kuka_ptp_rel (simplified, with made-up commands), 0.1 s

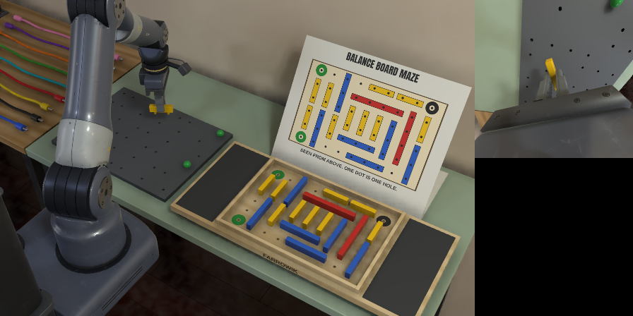R joints -21 44 82 0 55 81, 510 177 99, -1 -1 -100, -86 -51 1, 11. Torso joints 525. Base. Camera -458 -754 1130, 60 42 -68, 56 -83 -2

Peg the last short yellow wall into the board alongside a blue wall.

PTP_REL {A1 2.15, A2 -1.62, A3 3.01, A4 -0.29, A5 -1.49, A6 -5.43}
GRIP(0.0)
